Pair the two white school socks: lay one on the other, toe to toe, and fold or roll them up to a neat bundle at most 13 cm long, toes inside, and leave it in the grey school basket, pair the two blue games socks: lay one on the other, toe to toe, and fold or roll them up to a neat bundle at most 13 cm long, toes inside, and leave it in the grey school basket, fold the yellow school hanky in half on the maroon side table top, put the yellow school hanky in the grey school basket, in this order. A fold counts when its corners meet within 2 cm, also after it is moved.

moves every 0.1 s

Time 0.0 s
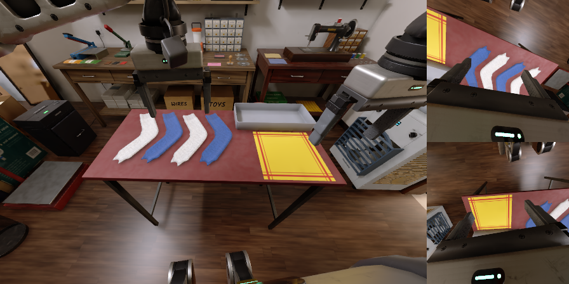C546 R562551303500600500401500487110e620502260 L480549322500600500401500487110e415510294

hold
B500500504
B500500515
B500500529
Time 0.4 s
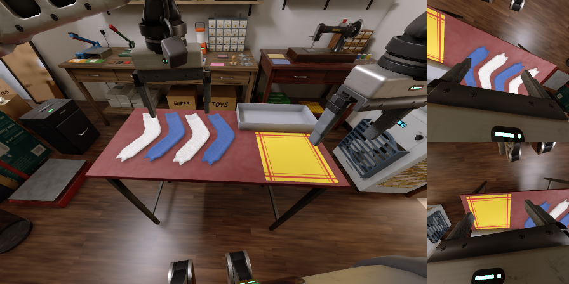C546 R562551303500600500401500487110e621502259 L480549322500600500401500487110e416510295

L499500500 B500500542
R499500501 B500500554
L499500500 B500500563
B500500569
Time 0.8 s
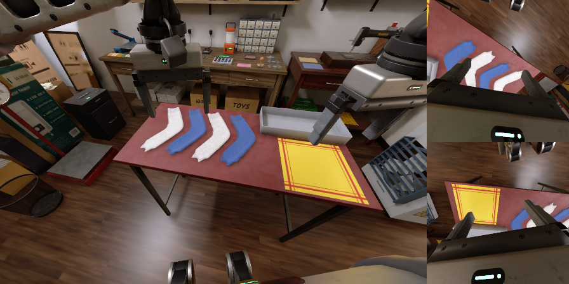C546 R562551303500600500401500487110e621501257 L480549322500600500401500487110e417510296

R499500500 L499500500 B500500572
B500500572
B500500568
B500500562
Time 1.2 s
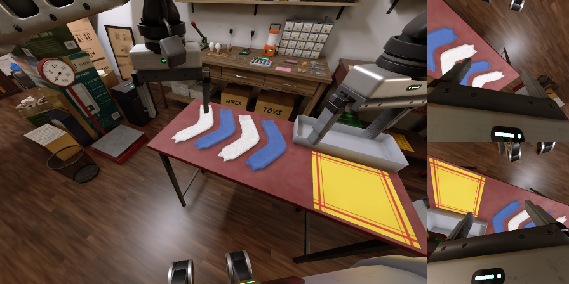C546 R562551303500600500401500487110e621501258 L480549322500600500401500487110e417511296

B500500554
B500500543
R501500499 L501500500 B500500530
B500500516
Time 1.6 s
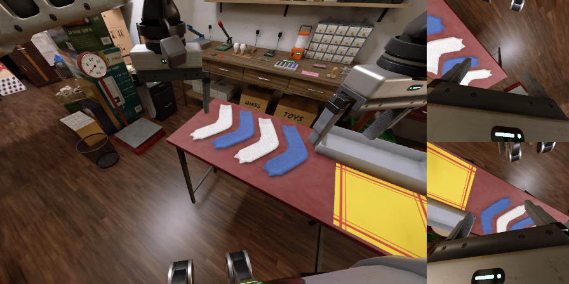C546 R562551303500600500401500487110e621501260 L480549322500600500401500487110e416511294

B503500508
R501500500 L501500500 B512500510
B525500521
B539501533
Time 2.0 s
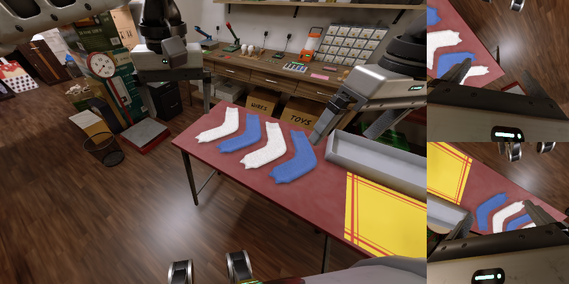C546 R562551303500600500401500487110e621502257 L480549322500600500401500487110e416511293

B549502543
R498500502 L498501501 B556503550
B560503554
B562503555
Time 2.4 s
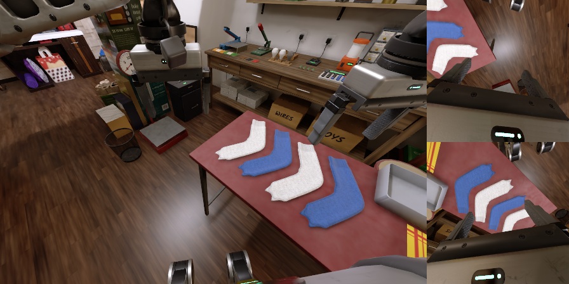C546 R562551303500600500401500487110e621501254 L480549322500600500401500487110e417511292

B560503553
B555503548
B547502542
B537501533
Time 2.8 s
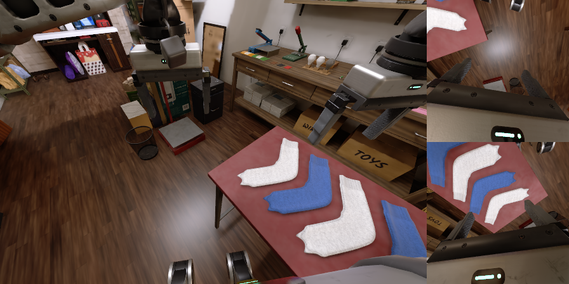C546 R562551303500600500401500487110e621501256 L480549321500600500401500487110e416511292

L501499499 B525501522
R501500498 B511500511
L501499498 B502500500
B499500489
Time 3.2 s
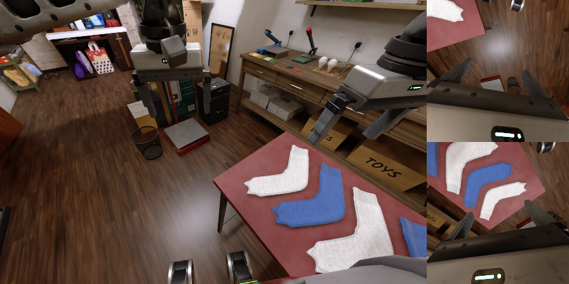C546 R562551303500600500401500487110e620501261 L480549322500600500401500487110e415511294

B501500479
B502500471
R501500500 L501500501 B503500463
B504500454
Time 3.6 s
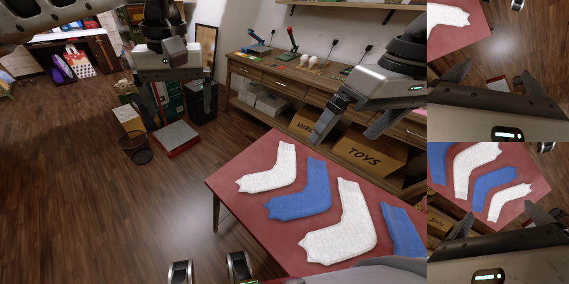C546 R563551303500600500401500487110e620502262 L480549322500600500401500487110e414511292

R501500499 B505500446
B505500440
B505499435
B505499430
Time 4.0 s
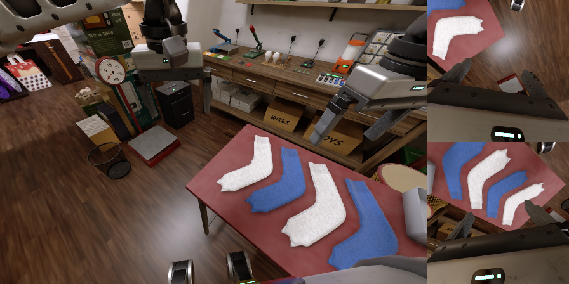C546 R563551302500600500401500487110e620502263 L480549322500600500401500487110e414510291

L501500500 B505500425
B506500422
B506500421
R501500500 B506499421
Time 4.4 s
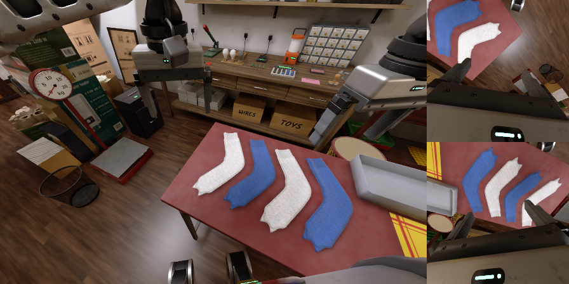C546 R563551302500600500401500487110e620502263 L480549322500600500401500487110e414510291

B506499421
B506500422
B505500425
B505500429
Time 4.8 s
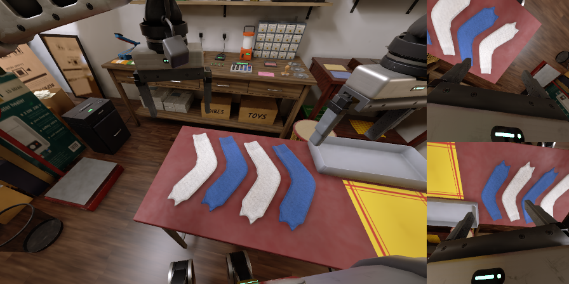C546 R563551302500600500401500487110e620502263 L480549322500600500401500487110e414510291

R500500500 B505499434
B504499439
B504500446
B503500453
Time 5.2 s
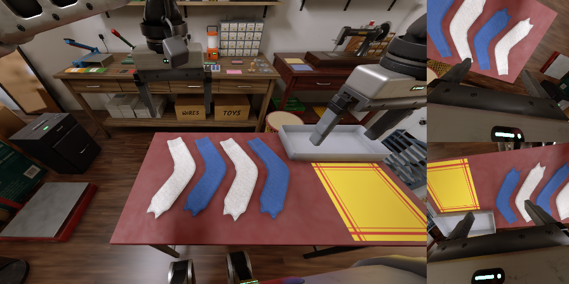C546 R563551302500600500401500487110e620502262 L480549322500600500401500487110e414510292

R499500500 L499500500 B503500461
B502500470
R499500500 B502500479
L499500500 B501500488
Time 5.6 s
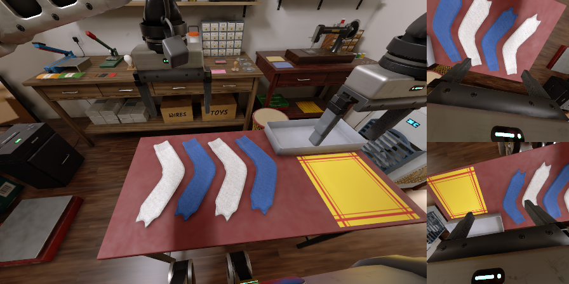C546 R563551302500600500401500487110e620502261 L480549322500600500401500487110e415510294

R499500501 L499500500
hold
hold
hold
hold
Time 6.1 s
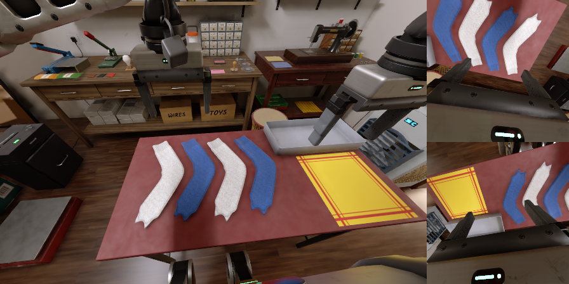C546 R562551303500600500401500487110e620501260 L480549322500600500401500487110e415510294

hold
R502501500500502500500
R504502500500504501500
R507503501500506502500e504507494
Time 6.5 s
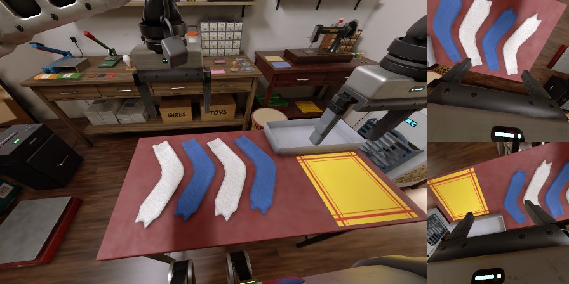C546 R564551303499600500400499491110e621503260 L480549322500600500401500487110e415510294

R509505501500508502500e505508492
R509506500500509502500e507513492
R510508500500510502500e507516493
R509510500500512503500e507519493
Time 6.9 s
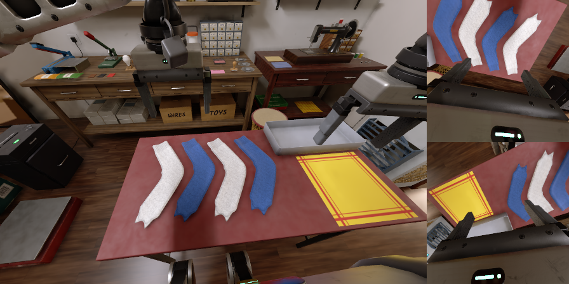C546 R568555303495600500400495506110e624509256 L480549322500600500401500487110e415511294

R508512501499512504500e507522494
R506514501498512504500e507525496
R502516501498512504500e505527500
R498517501498511504500e504527502
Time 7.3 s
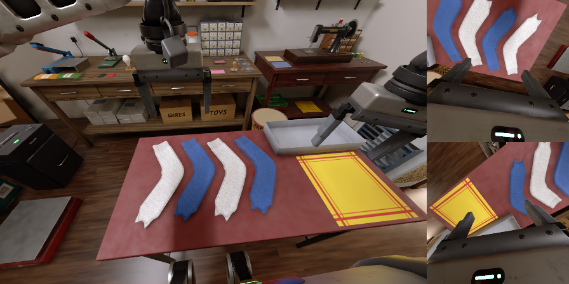C546 R569561303489599499404489524110e627520255 L480549322500600500401500487110e415510294

R495518502497509505500e503528506
R491518503497508504500e500530509
R487517503497507503500e497528515 Le500501500
R483516503497505502500e496525518
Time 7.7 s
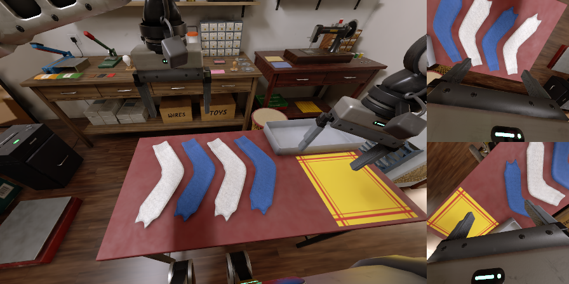C546 R565569305483598496408485536110e627532259 L480549322500600500401500487110e415511294

R481514505498503501500e493521522
R479513504498502499500e492517524
R479511504499501498500e489514526
R479510504500500497500e490510525
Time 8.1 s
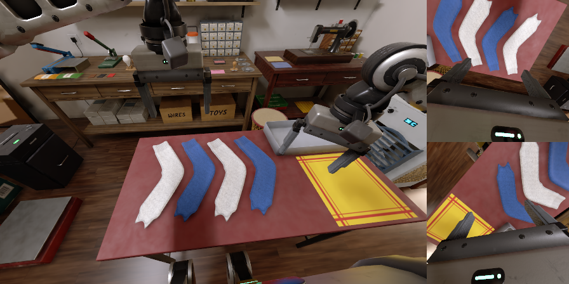C546 R556575307484599495409488539110e623540270 L480549322500600500401500487110e415511294

R480508504500500496500e488505526
R483505504501500496500e487502524
R485505504501499495500e489499522
R487504503502498495500e487497521
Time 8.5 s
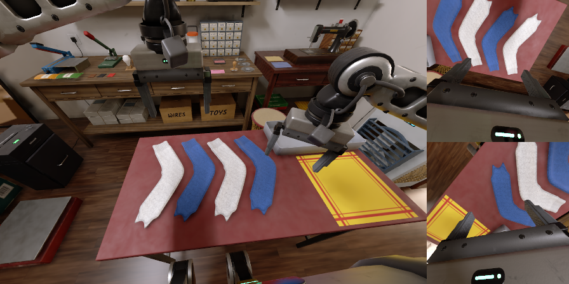C546 R548577308492600496407494537110e617541281 L480549322500600500401500487110e415511294

R489502503502499495500e489495518
R492502502502499495500e492495514
R494502502502499496500e493495511
R495501502502500497500e494496509
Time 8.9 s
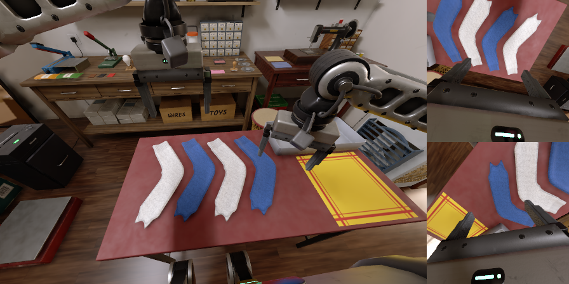C546 R545578309499600499407499536110e613539288 L480549322500600500401500487110e415511294

R497500501501500498500e496497506
hold
hold
hold
R492503499501500500497 L494511504500498500493
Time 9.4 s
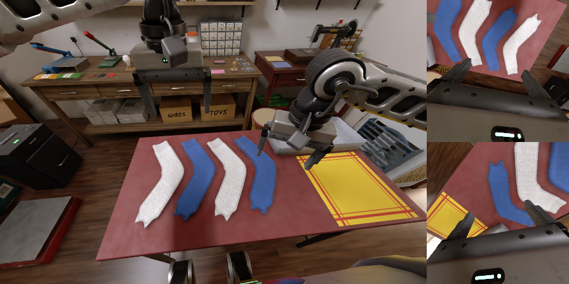C546 R544577309500600500407500536110e612538289 L480549322500600500401500487110e415511294

R483505498501500500491 L488523509500495500481
R474508496 L482534513500492500500
R470509496500500500494 L479539515500491500488
R467510495 L478542516500490500500
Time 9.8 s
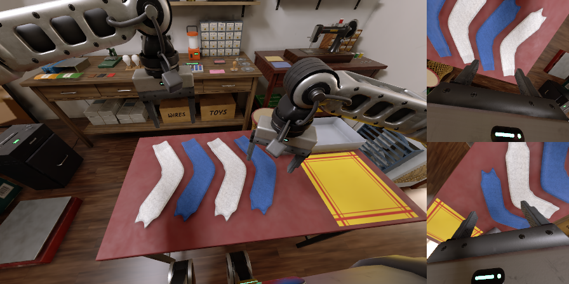C546 R534581308500600500407500536095e604541297 L473562327500600500403500476079e410518293

R464511494500500500492e469506524 L477543517500490500489
R458512494e462503526 L478541516500491500500
R453513493500500500491e457508525 L480538515501492500493
R451514492e453504523 L482533513501492500500
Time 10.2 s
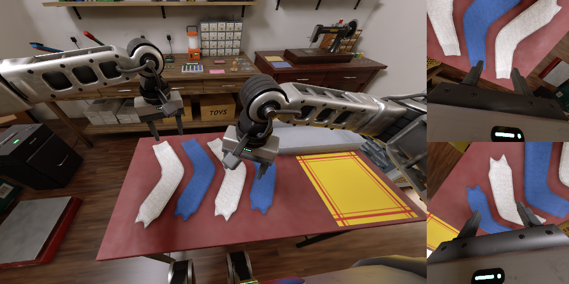C546 R516586305501600500407500536078e587545308 L463581334500600500407500463061e405527291

R451515492500500501492e453499519 L485528511500493500494
R452515493e453503514 L487524509500495500500
R452514493500500501492e452506510 L489521508500496500496
R452514493e452507506 L490518507500496500500
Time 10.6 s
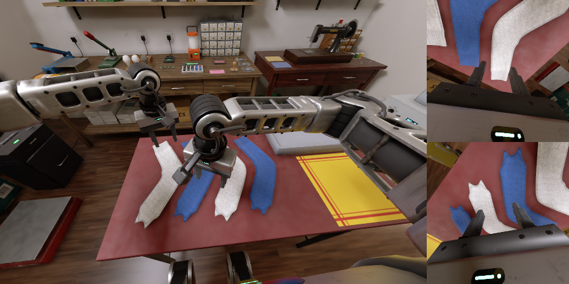C546 R495593302500600500407500536062e565546315 L457592338500600500411500455051e403533290

R452514493500500500491e451507502 L492516506501496500496
R451515492e451508498 L492515506501496500500
R451514493501500501492e452508494 L492515506500496500495
R452514493 L492515506500497500500
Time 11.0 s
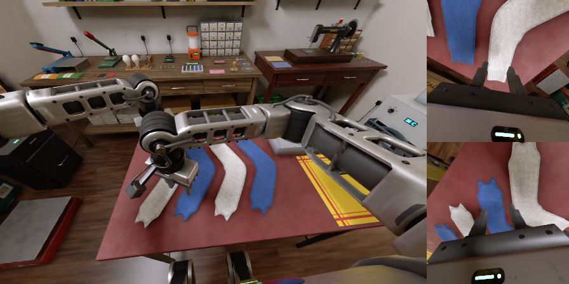C546 R473599298501600500407500536045e543549314 L454599341500600500414500449042e403536290

R454514493500499501495 L493514505500497500500
R460512494 L494512504500497500500
R470509496 L495509504
R484505498 L498504502500499500500
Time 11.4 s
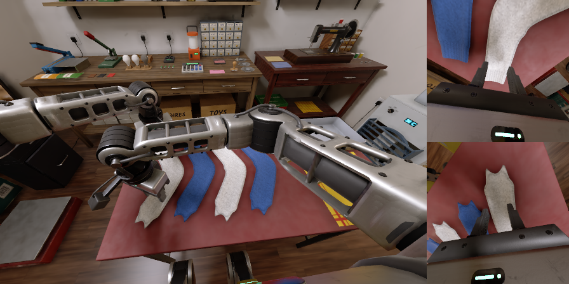C546 R456604296500600500407500536040e526551309 L451604343500600500416500446042e403538290

L499501501500499500497
R500500500 L500500500
hold
hold
hold
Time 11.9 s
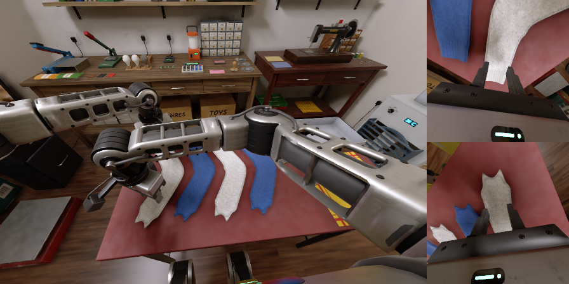C546 R454605295500600500407500536040e525551309 L451605343500600500416500446039e403539290

R499510500500501500500 L501510499500502500500
R499520500 L501520498500503500500
R499522500500501500500 L500523498
R499519500500501500494 L500519499500501500495
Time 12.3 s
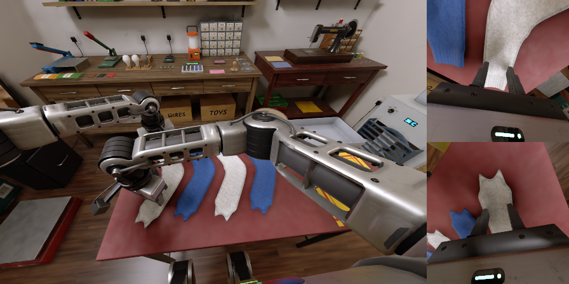C546 R454612295500600500407500537040e525554307 L451611342500600500415500448039e404542290

R499513500 L501513499
R500507500500500500491 L501507500
R501505501500500500490
R500505501500500500503
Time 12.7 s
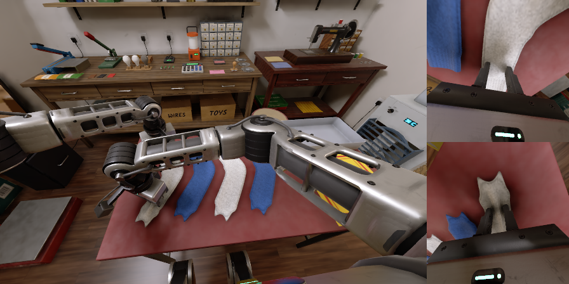C546 R454614296500600500407500537024e525555307 L451614342500600500414500448034e404543290

R500505501500500500497 L500504500500500500490
hold
L499504500500500500497
hold
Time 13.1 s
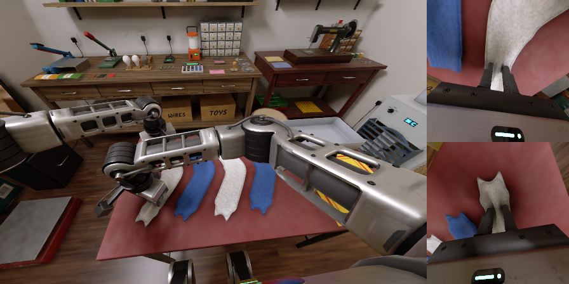C546 R453614296500600500407500537022e524555307 L451614343500600501414500448022e404543290

L499504499499500500500
hold
R501505501500500500490 L499504500499500500490
hold
R501505501500500500497 L499504499500500500497
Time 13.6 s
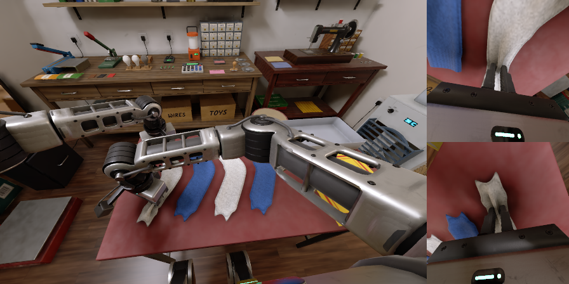C546 R453614296500600500407500537012e525555307 L451614343500600500414500449012e404543290

hold
R501505501500500500495 L499504499499500500495
R501505501500500499495
hold
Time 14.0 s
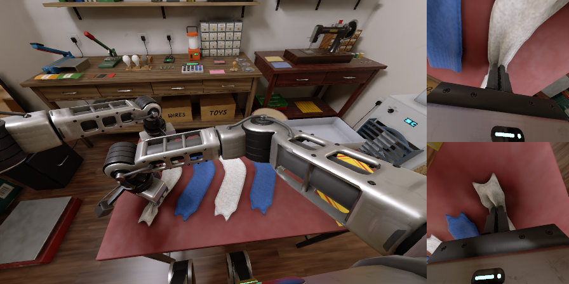C546 R454614296500600500407500537004e525555307 L451614342500600500414500449004e404543290

hold
R501505500500500500500
L499505500500500500490
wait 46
R501492501 L499491499
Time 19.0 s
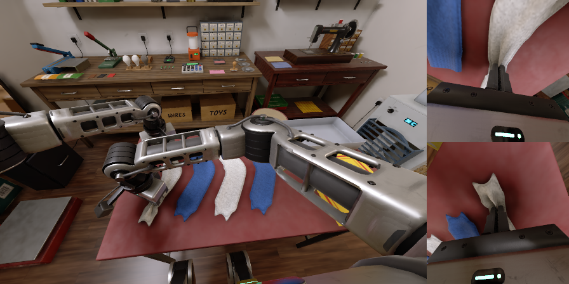C546 R454614296500600501407499537004e525555307 L451614343500600501414501449003e404543290

R501479500 L499478499
R500471500 L500471500
R500472499 L500472500
R500484500 L500483501
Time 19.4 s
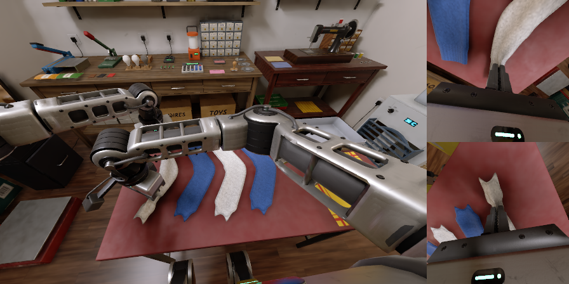C546 R454604295500600501407500537004e525550309 L451603342500600501414500449003e402538289

R500495500
hold
hold
hold
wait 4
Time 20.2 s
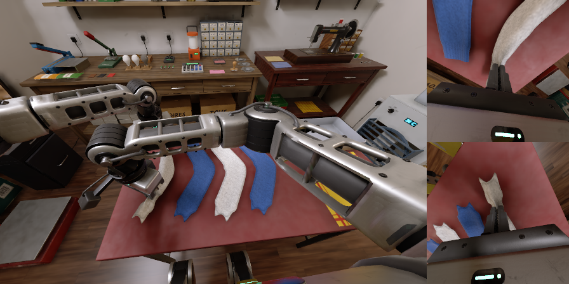C546 R454602295500600500407500537004e525549309 L451602342500600500414500449003e402538289

R513496501500501500500e513504504 L514496501500499500500
R529491502500502500500e527502510 L528491502500498500500
R542488504500502500500 L541487503500497500500e528492517
R548487504500503499500 L548486503500496499500
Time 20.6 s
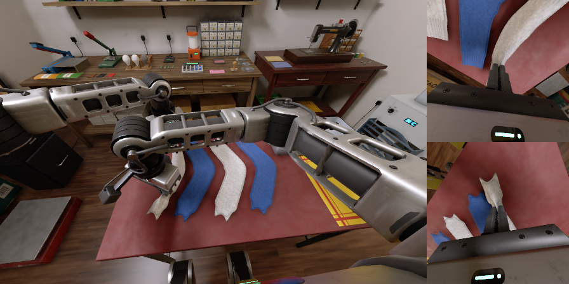C546 R468598297500600501408500540004e535549312 L464598343500600500416500446003e409536294

R551489503500503497500 L550489503500496498500
R552493503500503495500 L550493503500497497500
R553497504500502494500e542491504 L550496503501497495500
R553500504500502493500e542484503 L551499504501497494500
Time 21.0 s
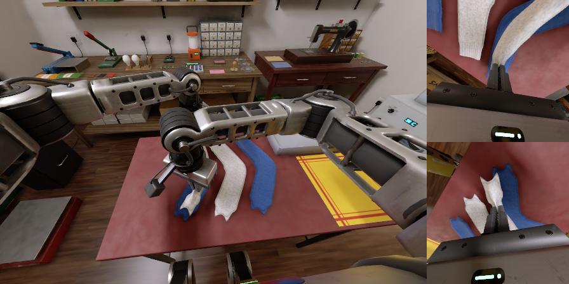C546 R491596298507600501410505543004e554546316 L487595345506600501419505441003e425535300

R553502504500503492500 L550501504500497493500
R553503504500503491500 L550501503500498493500
R553503504501502491500e537488494 L550501504501498493500
R551503504501502492500e537480493 L547502504501497494500
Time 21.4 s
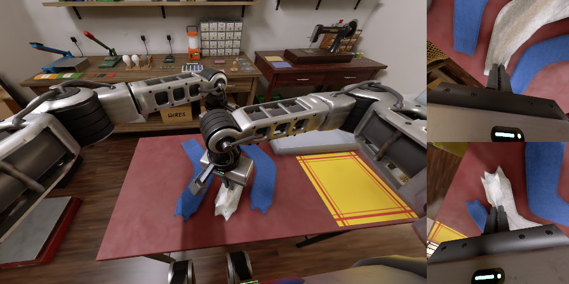C546 R514597300519598502413516547004e572541314 L509596346515599501422513439003e441537302

R538509503500502495500 L531507502501497499500
R522516502500501498500 L513512501500498503500
R503519500500500503500 L496515500500499506500
R488519499499500508500 L486516499499500508500
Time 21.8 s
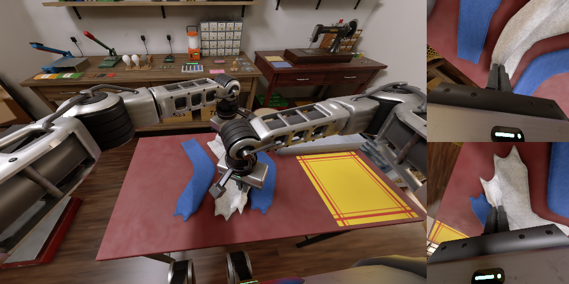C546 R521603301518598502413515548004e582540311 L513601347510600501423508437003e451539302

R481518499499500510500 L485517499499500508500
R480516499499500510500 L488517499500500507500
R481513499499500510500 L491518499500500505500
R484512499500500509500 L495518500
